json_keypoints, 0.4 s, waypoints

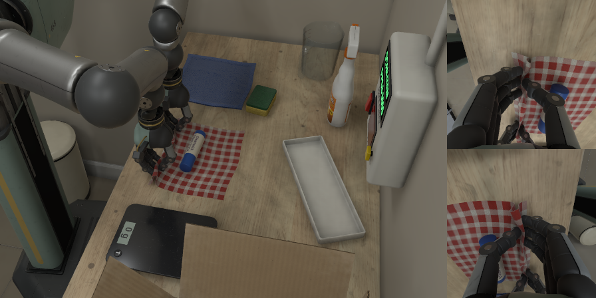R 365 -173 27, 1 0 -100, -98 18 -1, 0, tips 0 -9 146, 23 7 146, 0 9 148, -23 6 147. L 388 -26 26, 1 0 -100, 98 -17 1, 0, tips 0 10 146, 23 -7 146, 0 -8 148, -23 -4 147. Base. Camera 585 -1013 966, -5 69 -72, 100 7 0
{"right": {"points": [363.7, -172.2, 147.0, 375.0, -174.4, 27.1, 355.1, -170.7, 26.9], "thumb": [0.0, -8.8, 146.3], "index": [23.0, 7.2, 146.4], "middle": [0.0, 9.1, 148.0], "ring": [-23.0, 6.2, 146.6]}, "left": {"points": [386.3, -25.5, 146.2, 397.7, -27.6, 26.3, 377.7, -24.1, 26.1], "thumb": [0.0, 9.6, 146.3], "index": [23.0, -6.9, 146.4], "middle": [0.0, -8.4, 147.9], "ring": [-23.0, -3.8, 146.9]}, "base": [0.0, 0.0, 0.000]}

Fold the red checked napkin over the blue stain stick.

{"right": {"points": [368.1, -172.6, 160.9, 379.2, -174.9, 41.0, 359.5, -171.3, 40.8], "thumb": [0.0, -5.1, 145.2], "index": [23.0, 4.5, 145.6], "middle": [0.0, 6.0, 146.7], "ring": [-23.0, 2.9, 147.0]}, "left": {"points": [391.0, -26.1, 160.9, 402.3, -28.2, 41.1, 382.2, -24.7, 40.8], "thumb": [0.0, 7.6, 145.3], "index": [23.0, 0.3, 146.5], "middle": [0.0, -5.4, 146.9], "ring": [-23.0, 0.0, 146.7]}}
